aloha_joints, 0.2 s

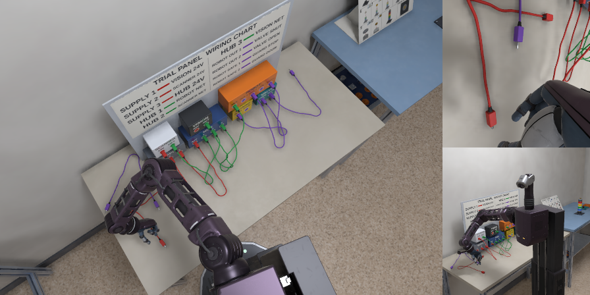R joints 63 74 -100 94 102 -79 138, 299 -336 83, -6 68 -73, -73 -53 -44, 18, tips 13 18 105, 13 60 105, 5 37 62, -8 34 55, -17 33 50. Torso joints 803. Base. Camera 83 -109 1322, -13 -36 -92, -93 36 -1
[1.098, 1.300, -1.743, 1.633, 1.787, -1.371, 2.416, 0.22, 0.013, 0.018, 0.105, 0.013, 0.060, 0.105, 0.005, 0.037, 0.062, -0.008, 0.034, 0.055, -0.017, 0.033, 0.050, 0.803, 0.000, 0.000, 0.000]

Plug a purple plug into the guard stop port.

[1.103, 1.288, -1.729, 1.625, 1.782, -1.357, 2.377, 0.22, 0.012, 0.018, 0.105, 0.013, 0.060, 0.105, 0.005, 0.036, 0.061, -0.008, 0.033, 0.055, -0.018, 0.033, 0.049, 0.803, 0.000, 0.000, 0.000]
